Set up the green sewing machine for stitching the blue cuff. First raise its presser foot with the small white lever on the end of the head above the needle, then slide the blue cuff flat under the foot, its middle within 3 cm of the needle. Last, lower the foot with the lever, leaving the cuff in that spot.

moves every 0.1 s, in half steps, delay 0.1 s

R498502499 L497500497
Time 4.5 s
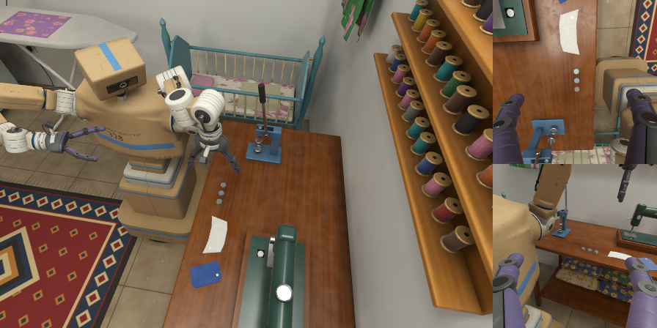C553 R374682407597518514515495401126t500426646i500574647e263657437 L478669375500600500401500515126t500575646i500426647e443631425

R497498497 L498498499
R496490499e503498490 L497490500e516490500
R497480500e496498489 L497478500e517478504
R497470500e497490487 L496468499e519466505
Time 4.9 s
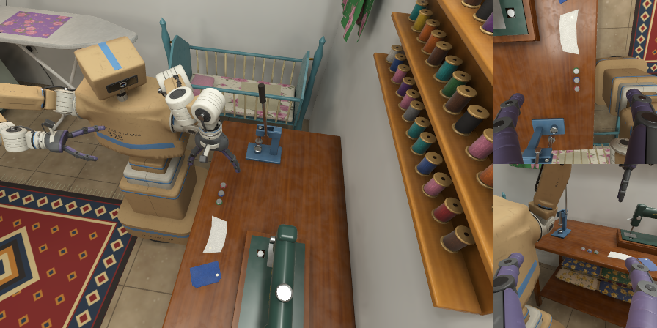C553 R374680407597518514515495401126t500426646i500574647e262658437 L478667375500600500401500515126t500575646i500426647e444631425

R497462500e502480488 L498460499e519460505
R497454497e503472490 L498454499e517458501
R497448497e505470491 L498446499e515460497
R497450497e508466491 L497448497e517460495
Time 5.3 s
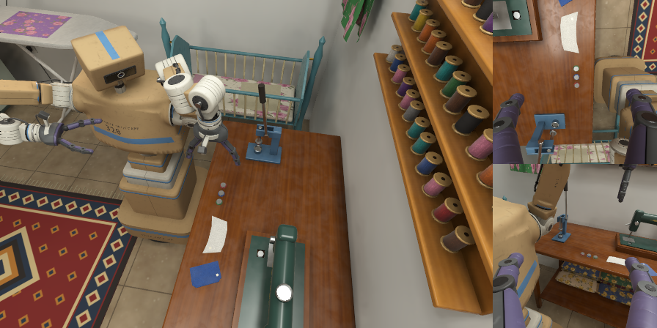C553 R374671407597518514515495401126t500426646i500574647e259655437 L478658376500600500401500515126t500575646i500426647e444623427

R496456499e509464492 L497456497e515460497
R497458497e510462490 L497458497e517460498
R497458497e510462490 L497456497e515460497
R497458497e510462490 L497456497e515460497
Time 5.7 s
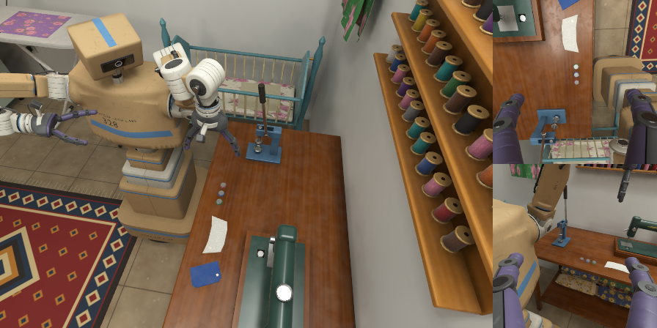C553 R374660407597518514515495401126t500426646i500574647e259648437 L478647376500600500401500515126t500575646i500426647e445612427

R497460497e510460490 L497458497e517458498
R497458497e512460489 L497458497e517458498
R497458497e512460489 L497458497e515460497
R497458497e513458490 L497458497e515460497
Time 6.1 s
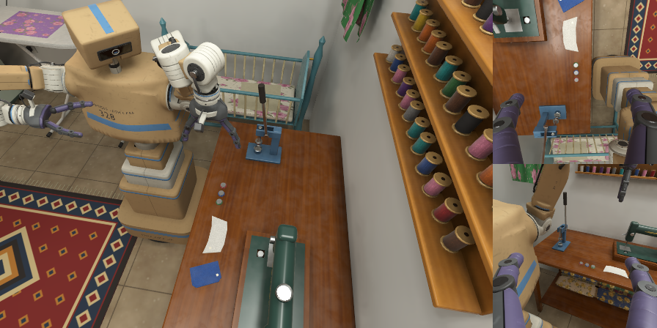C553 R374651407597518514515495401126t500426646i500574647e258641437 L478638376500600500401500515126t500575646i500426647e445603427

R496458499e513460490 L497458497e515460497
R496460499e512460489 L497458497e515460497
R497458497e512458489 L497456497e517458498
R497458497e513458487 L497458497e517458498
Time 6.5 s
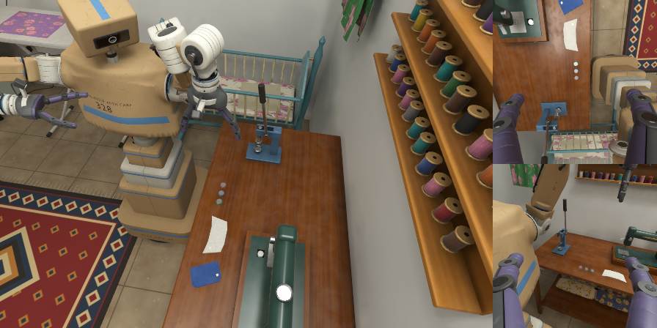C553 R374642407597518514515495401126t500426646i500574647e258634437 L478629376500600500401500515126t500575646i500426647e446594427

R497458497e513460487 L497458497e515458497
R497458497e513460487 L497456497e515458497
R497458497e513460487 L497456497e517458498
R497458497e513460487 L497458497e517460498
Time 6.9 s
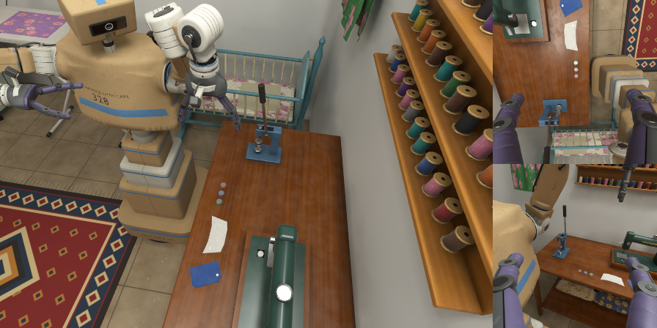C553 R374633407597518514515495401126t500426646i500574647e258627437 L478619375500600500401500515126t500575646i500426647e446585427

R495460496e513462487 L497460497e515460497
R495462496e514464486 L497462497e515460497
R495464496e513466484 L497462497e517458498
R497474497e513472484 L497472497e516460500
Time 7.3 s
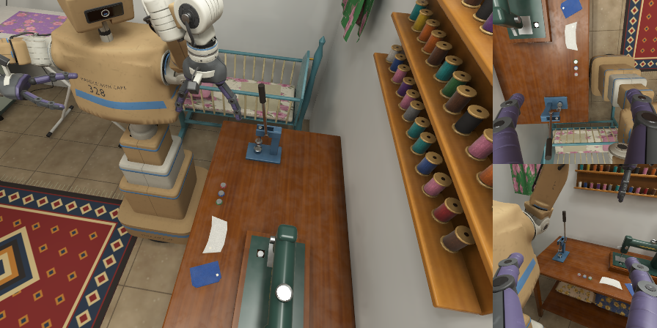C553 R374624407597518514515495401126t500426646i500574647e258621436 L478611375500600500401500515126t500575646i500426647e446577427

R497482497e513482484 L497482497e517474498
Re514494483 Le515490497
hold
hold
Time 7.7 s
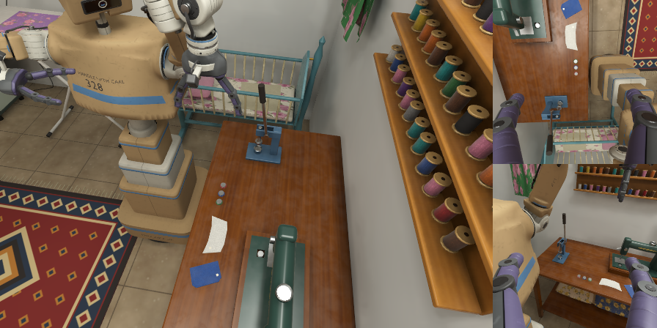C553 R374622407597518514515495401126t500426646i500574647e258620436 L478609375500600500401500515126t500575646i500426647e446573427

hold
L504502501507498488500t500496500i500505500
L515508507516494474500t500488500i500512500
L530514514527490460500t500488500i500512500e470518473
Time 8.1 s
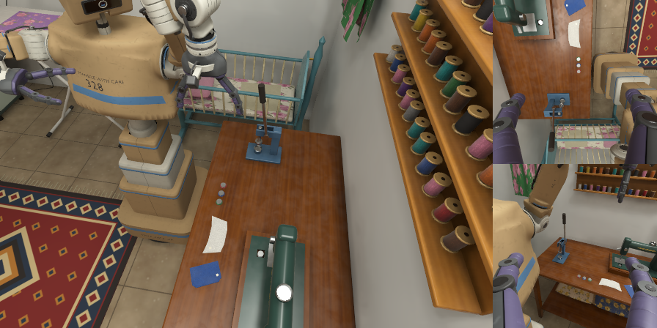C553 R374622407597518514515495401126t500426646i500574647e258620436 L479610376505600503401505514126t500572646i500429647e445574426

L543516520537488451500t500490500i500510500e464528465
L552516524546486450500t500494500i500504500e466542449
L554514528551486453500t500503501i500503501e474554437
L555514534555486457500t500495502i500516502e483564429
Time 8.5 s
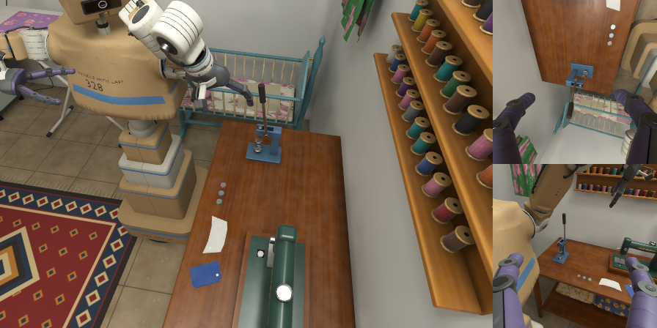C553 R374622407597518514515495401126t500426646i500574647e258620436 L490612382535588532406533511102t500559647i500440647e435579419

L552514537557486461500t500499499i500501499
L560518541557486464500t500499499i500499499
L572524545556488466500t500491500i500510500
L586534549545498470500t500500499i500497499
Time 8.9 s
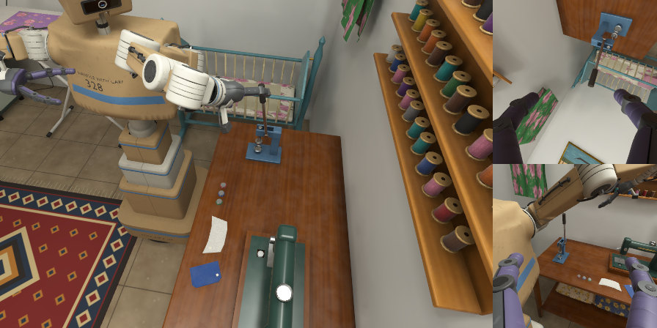C553 R374622407597518514515495401126t500426646i500574647e258620436 L505616392551552568418553521095t500557647i500446647e430599402

L596542552532510477500t500501499
L592550552514520486500
L586558549499526492500
L573568544481528495500i500498500
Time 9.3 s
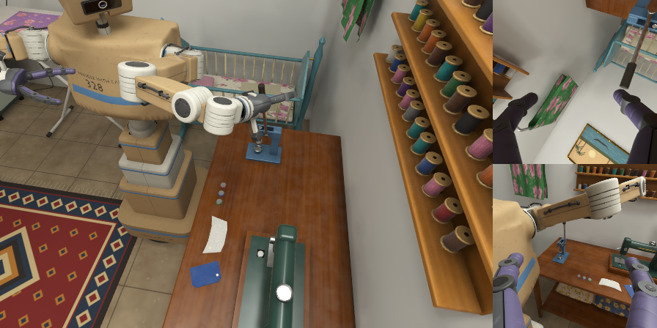C553 R374622407597518514515495401126t500426646i500574647e258620436 L526626403564537568427558536098t500558646i500443646e427610397

L558578537468528498500e507460516
L538586526454528499500e509442528
L520588516443524497500e512436533
L499588504434516498500e515440535
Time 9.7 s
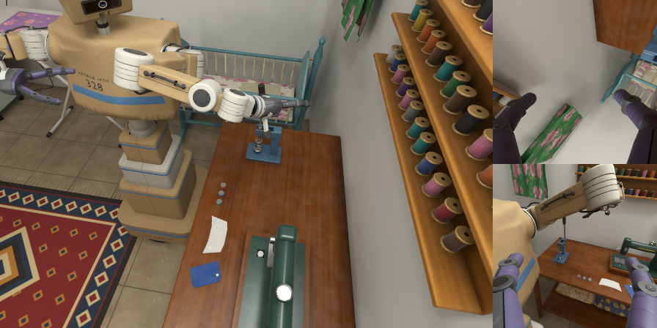C553 R374622407597518514515495401126t500426646i500574647e258620436 L536643409574552542435570529100t500558646i500442647e426600403

L484588495429510499500e524438537
L473580483430504500500e526452529
L465576474430496500500e524470515
L462570464433490500500e520492498
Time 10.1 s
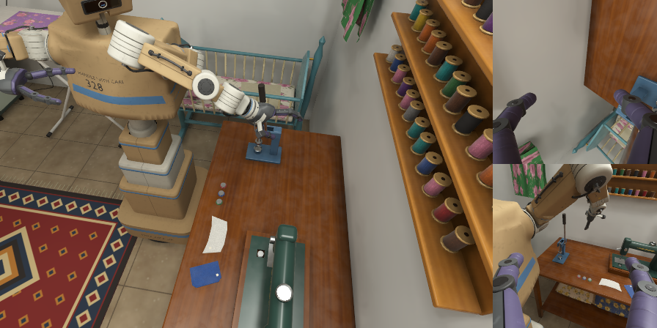C553 R374622407597518514515495401126t500426646i500574647e258620436 L532661405576564510436577493100t500558646i500442647e426591410

L463564457436486500500e518508484
L467562452439484502500e520518475
L468560451442482505500e524522473
L471556453447482506500e522528469
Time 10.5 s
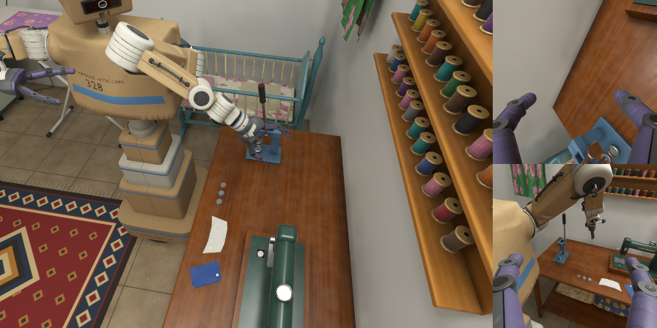C553 R374622407597518514515495401126t500426646i500574647e258620436 L525674396575565490439564454100t500558646i500442647e425594408

L475556451448482507500e520540462
L481558444448480507500e522552456
L487564433448480510500
L496570419450482514500
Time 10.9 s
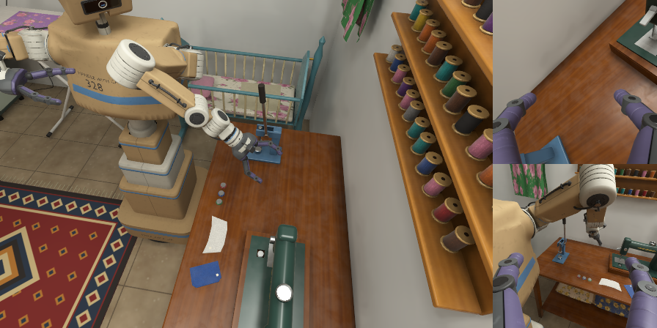C553 R374622407597518514515495401126t500426646i500574647e258620436 L522686384574563477445538426100t500558646i500442647e425604401

L502574409452484515500
L508570414460486514500
L510560424467490515500e543568466
L511544442476494511500e534564474
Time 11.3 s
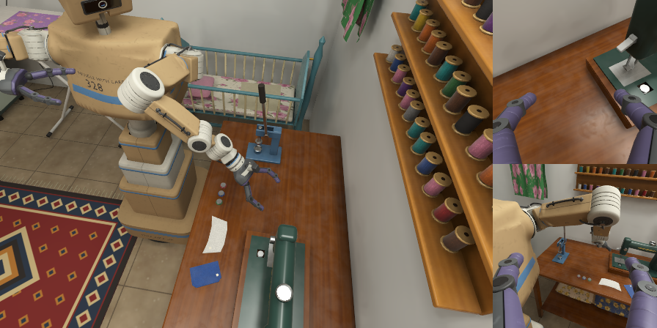C553 R374622407597518514515495401126t500426646i500574647e258620436 L524701366570563466451508413100t500558646i500442647e430618394

L507530459484498507500e522550482
L502514478e520534488
hold
L497500497500500500500
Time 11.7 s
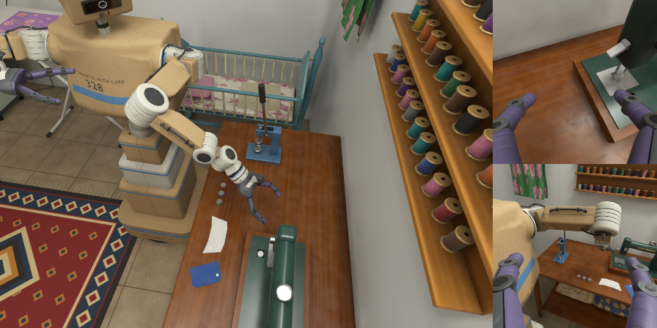C553 R374622407597518514515495401126t500426646i500574647e258620436 L525705361569563463452500412100t500558646i500442647e431624392

hold
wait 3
L494500498
hold
hold
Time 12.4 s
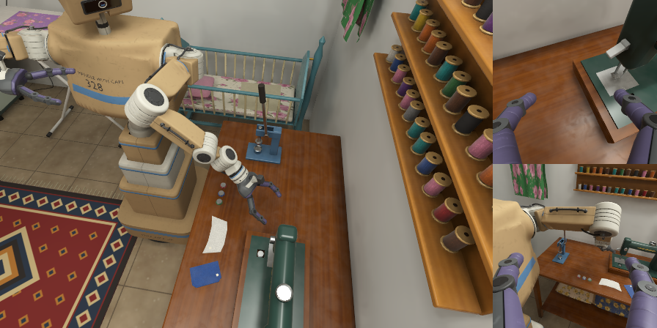C553 R374622407597518514515495401126t500426646i500574647e258620436 L525705360568563463452500412100t500558646i500442647e431624392

L497500497
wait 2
L514510483
L532520470e544544484
L542524467e552550483
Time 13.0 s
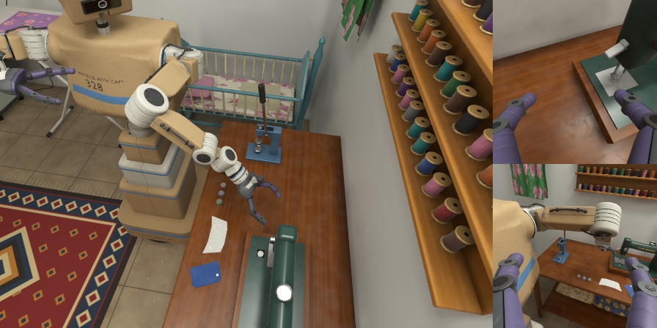C553 R374622407597518514515495401126t500426646i500574647e258620436 L527706358569563463452500412100t500558646i500442647e434628391

L542520470
L539508477
L536500488
L521488494
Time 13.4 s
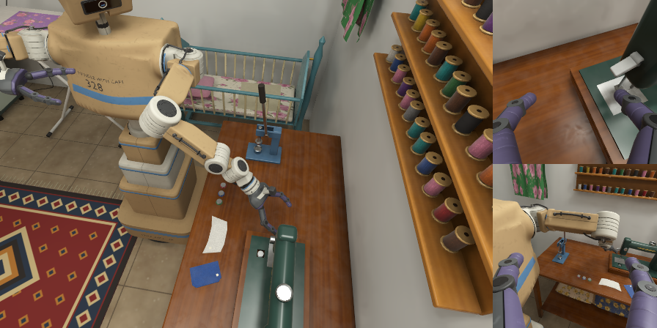C553 R374622407597518514515495401126t500426646i500574647e258620436 L536710353569563463452500412100t500558646i500442647e441632389

L508480496
L500474497
L498474499
L497472497
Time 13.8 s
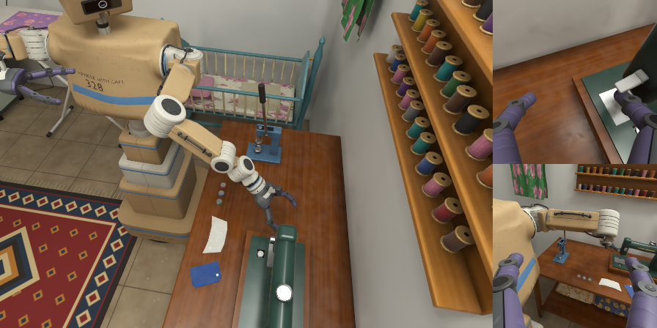C553 R374622407597518514515495401126t500426646i500574647e258620436 L539707352568563463452500412100t500558646i500442647e442630389

L497476497
L496486499
hold
hold
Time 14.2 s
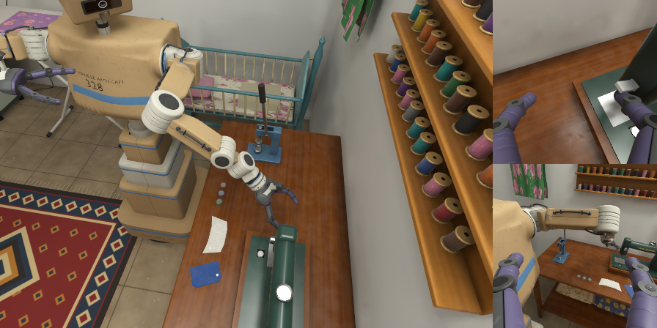C553 R374622407597518514515495401126t500426646i500574647e258620436 L539702352568563463452500412100t500558646i500442647e441627389

L498498499
L494498501t500497500i500504500
L476504504t500494501i500508501
L452512508499502502500t500487501i500518501
L428516509500506500500t500481500i500527499e468502505
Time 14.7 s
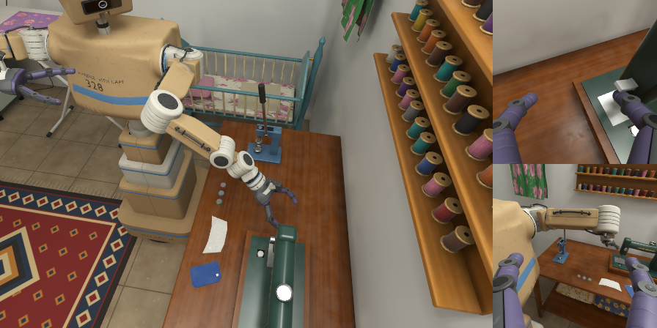C553 R374622407597518514515495401126t500426646i500574647e258620436 L536702353568563463452500412091t500554646i500447647e437627390

L415512506500512500500t500486499i500520499e457500509
L406512496500518500500t500509499i500488499e449504512
L400516486502522501500
L401522473502530501500i500481500
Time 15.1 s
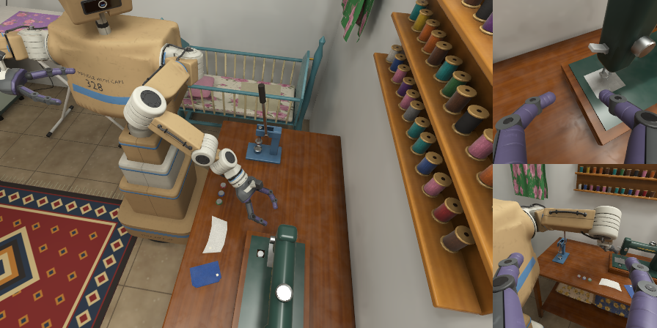C553 R374622407597518514515495401126t500426646i500574647e258620436 L518705354564562456443500418070t500546646i500459647e424627394

L405528464502534501500e485498506
L410530458502536501500e510492498
L411530454500538500500e518492494
L413536452500536500500e513508493
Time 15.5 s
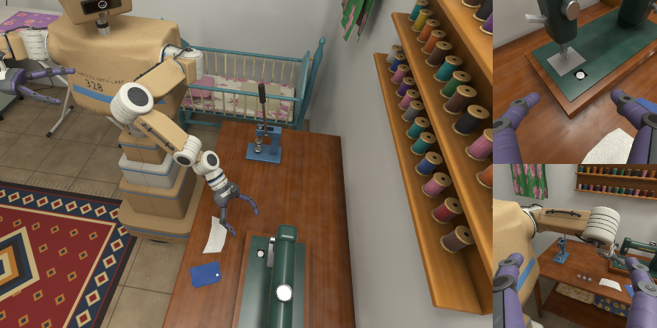C553 R374622407597518514515495401126t500426646i500574647e258620436 L499710346551563442425500434091t500554646i500446647e420626396

L414540451500534500500e515516491
L418544452502534501500
L421550449502534501500
L427550451500530500500
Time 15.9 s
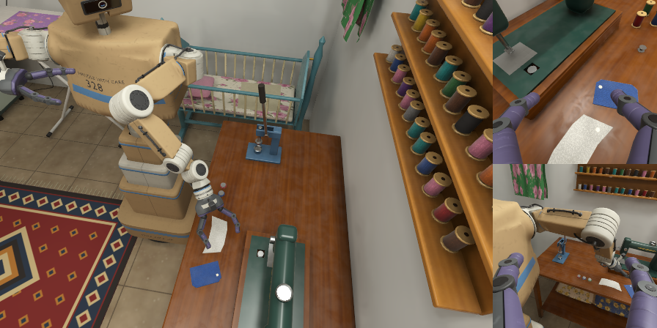C553 R374622407597518514515495401126t500426646i500574647e258620436 L483718337537564432412501452091t500554646i500446647e419628395

L433548456499528502500
L448536466499522502500
L465526477502514501500
L479514488
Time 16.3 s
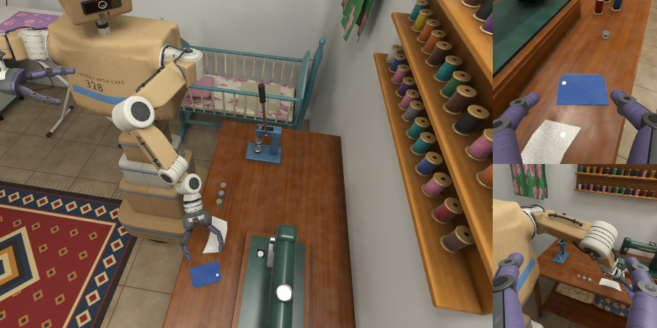C553 R374622407597518514515495401126t500426646i500574647e258620436 L468728327522564426404500471091t500554646i500446647e418638395

L493504497500502500500
hold
hold
hold
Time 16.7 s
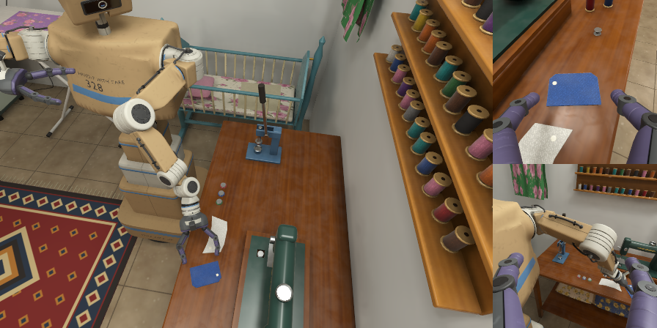C553 R374622407597518514515495401126t500426646i500574647e258620436 L467729326521564426404500473091t500554646i500446647e418638395

hold
L498502499
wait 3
L502520488
L506538477500502500500
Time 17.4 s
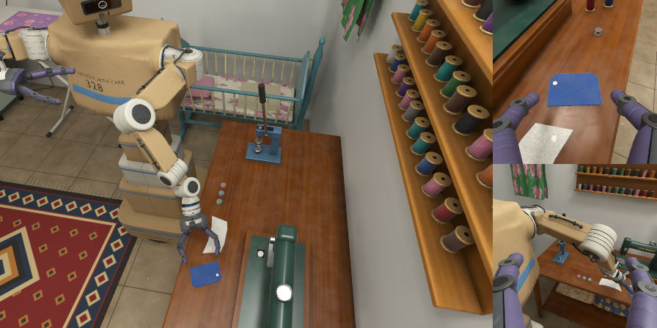C553 R374622407597518514515495401126t500426646i500574647e258620436 L467730325521564426404500473091t500554646i500446647e419640395

L509544474
L508540478e531550494
L504532485e517548501
L499524492e514538501
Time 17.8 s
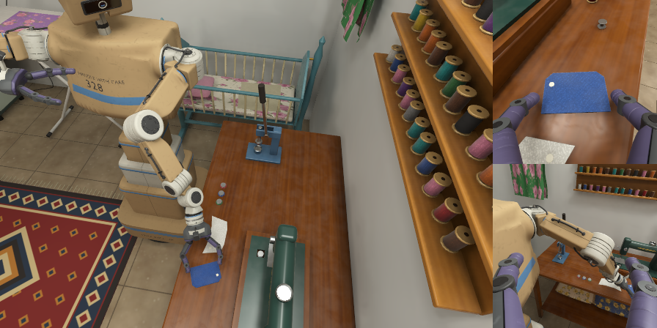C553 R374622407597518514515495401126t500426646i500574647e258620436 L469739321520564426404500474091t500554646i500446647e423649394

L498520496e510530503
L498518496e512528502
hold
hold
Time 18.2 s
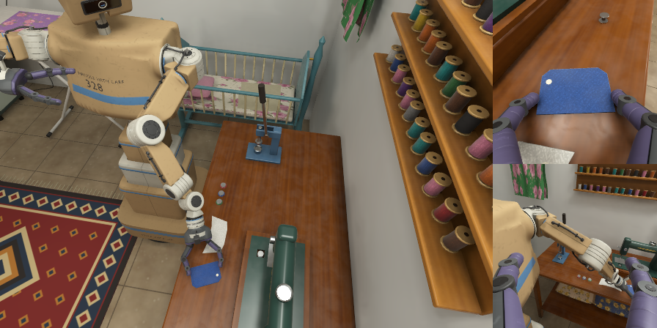C553 R374622407597518514515495401126t500426646i500574647e258620436 L469741320520564426404500474092t500554646i500445647e423653395

hold
Lt500496500i500505500
hold
Li500501500
Lt500491501i500509501
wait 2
Lt500492500i500510501
Lt500491500i500511501
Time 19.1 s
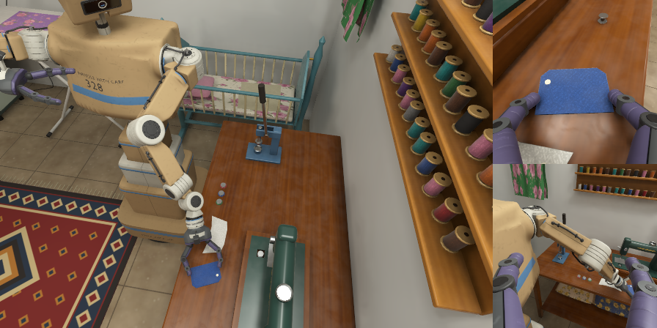C553 R374622407597518514515495401126t500426646i500574647e258620436 L469741320520563425403500474087t500551646i500447647e423653395

Li500513501
L499504502t500490500i500514500
Lt500490500i500515500
L497498500t500490499i500515499
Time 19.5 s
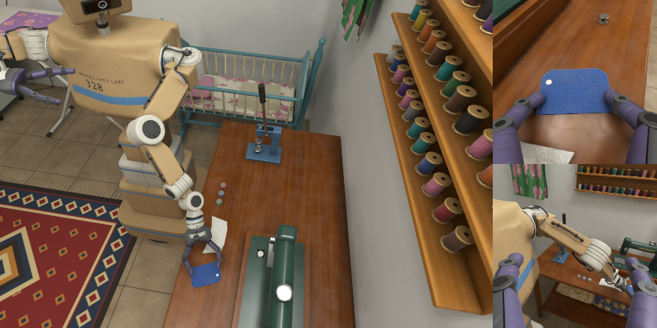C553 R374622407597518514515495401126t500426646i500574647e258620436 L469741320520563425404500474077t500546646i500452647e423653395

L497488500t500489499i500516499
L497470500t500488499i500518499
L497454497t500488499i500519499
L496450499t500487499i500521498
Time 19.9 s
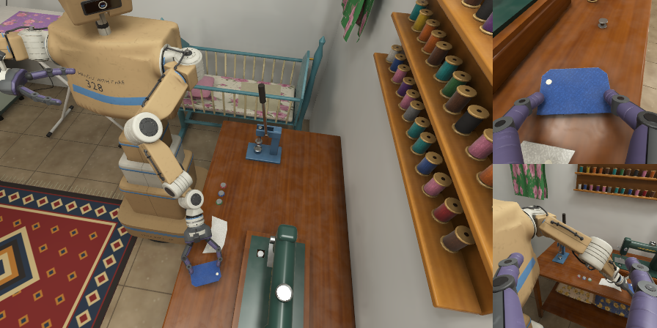C553 R374622407597518514515495401126t500426646i500574647e258620436 L469736320520564426403500474076t500545646i500452647e420648395

L498454499t500485499i500522498
L498472499t500484498i500523497
L497490497i500525497
Lt500482498i500526497
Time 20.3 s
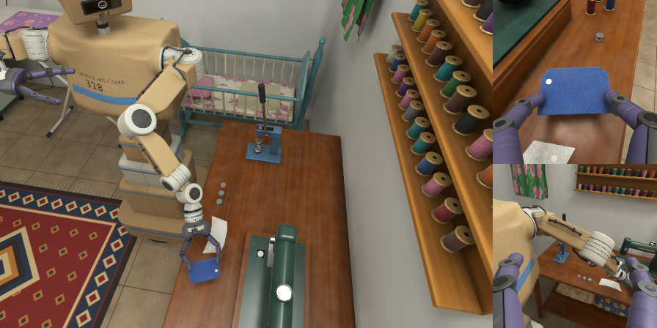C553 R374622407597518514515495401126t500426646i500574647e258620436 L469729320520564426404500474076t500545646i500452647e418644395

Li500528496
L500500500500498500500t500481497i500529496
L506496505500492500500t500480497i500531495e516488493
L514492511500482500500t500479497i500532495e518480491
L522486518500472500500e513474493
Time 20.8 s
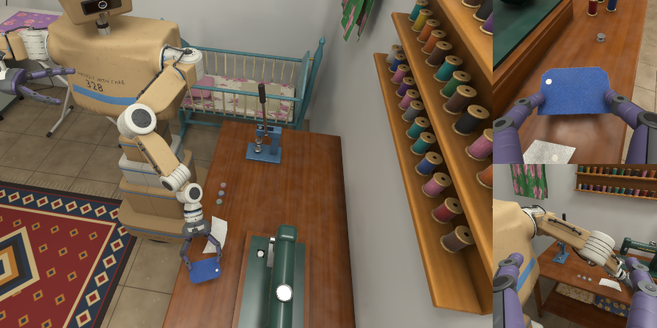C553 R374622407597518514515495401126t500426646i500574647e258620436 L471728321523564427405500470076t500545646i500452647e419641395

L528484523501466498500e512472494
L534480525501464498500e512476494
L537482525500462500500
L538488523500462500500
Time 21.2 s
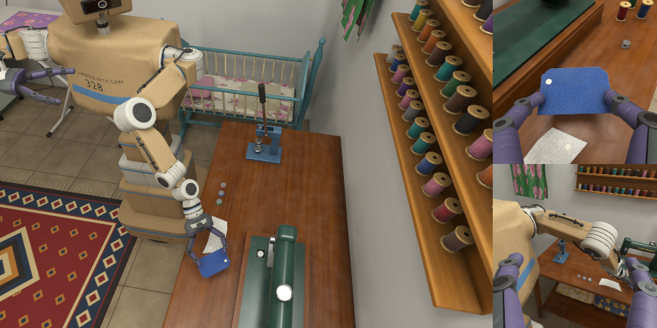C553 R374622407597518514515495401126t500426646i500574647e258620436 L478725326540564434415500448076t500545646i500452647e419635395

L540490520500462500500
L543492520501462498500e512510494
L546494519501462498500e516514493
L549498516501462498500e523518490
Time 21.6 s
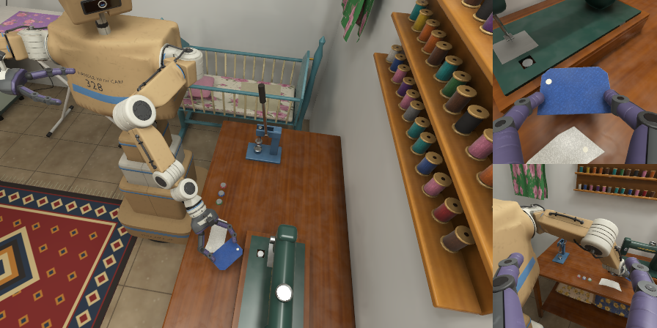C553 R374622407597518514515495401126t500426646i500574647e258620436 L488723331556564448432500427076t500545646i500452647e419636395

L553500517500462500500e527526489
L553502514500464500500e529528490
L547504512501466498500e536528488
L543504507501474498500e539528487
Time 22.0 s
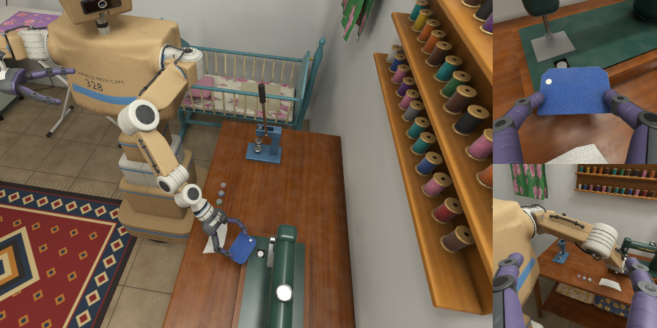C553 R374622407597518514515495401126t500426646i500574647e258620436 L499723335568564464454500411076t500545646i500452647e423640393

L543508501500482500500e544528487
L541514494e546534488
L539518487e546538491
L527520489e542536493
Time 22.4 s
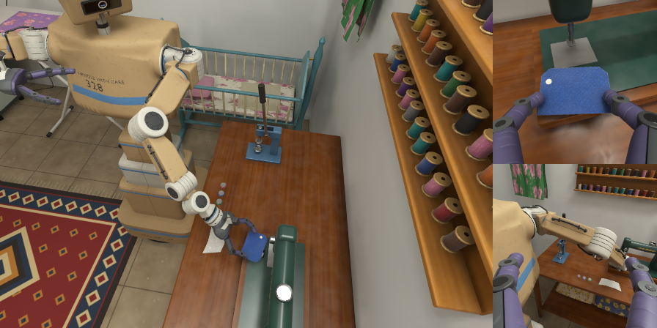C553 R374622407597518514515495401126t500426646i500574647e258620436 L509725335572564473465500407076t500545646i500452647e430646391

L516516493e531530497
L505508497
hold
hold
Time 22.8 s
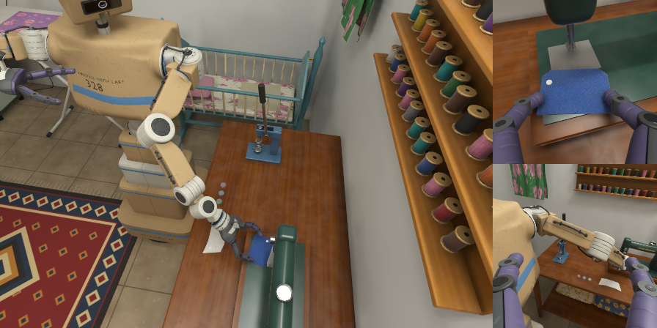C553 R374622407597518514515495401126t500426646i500574647e258620436 L512727334572564473464500407076t500545646i500452647e432649391

hold
L509506495498500493500
L522506489496500486500
L527506489493500484500
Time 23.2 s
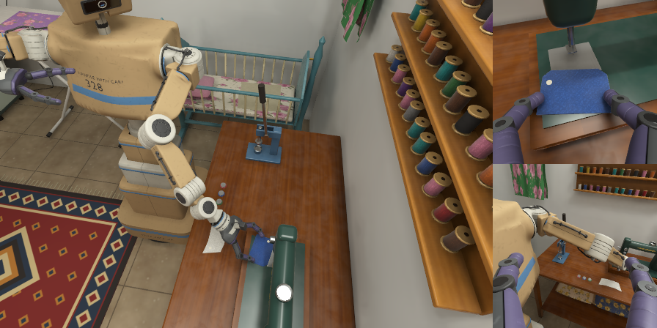C553 R374622407597518514515495401126t500426646i500574647e258620436 L515727333575560472464500407076t500545646i500452647e433652392

L527506489493500484500
L527506489494500488500
L529504487496500489500
L527504489496502492500
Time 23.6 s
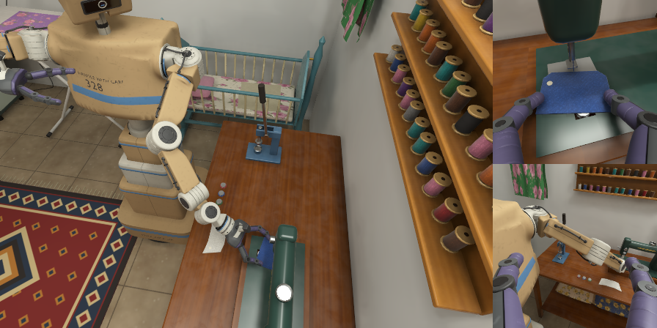C553 R374622407597518514515495401126t500426646i500574647e258620436 L521727331580551470465500406076t500545646i500452647e437659393

L525504492498502493500
L513502493
L504502498
hold
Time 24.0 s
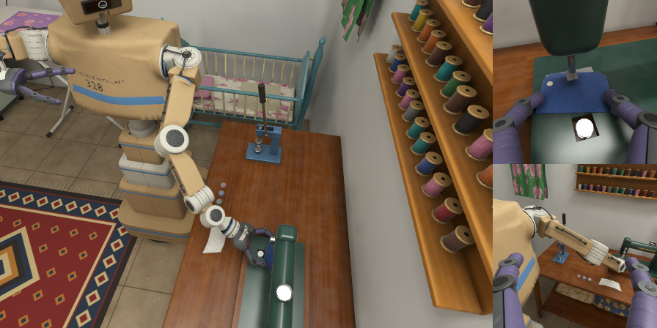C553 R374622407597518514515495401126t500426646i500574647e258620436 L525727329582549469464500407076t500545646i500452647e441662393

hold
L497500500t500481498i500529496
L497498500t500497501i500512500
L497496500t500511501i500491501
L496494499t500518500i500484500
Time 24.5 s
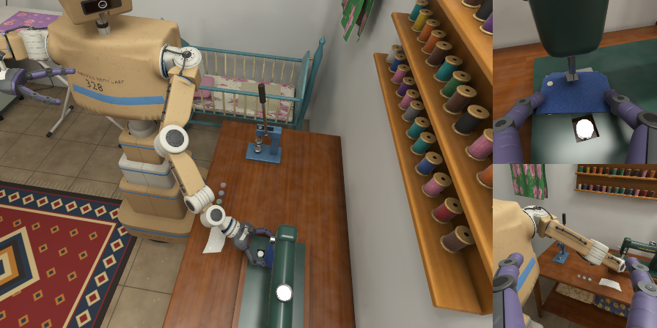C553 R374622407597518514515495401126t500426646i500574647e258620436 L525727329582549469464500407077t500547647i500454648e441661393

L492488501t500519498i500479498
L486482504t500513498i500488498
L471476510502502501500t500505499i500496499
L458468517502504504500
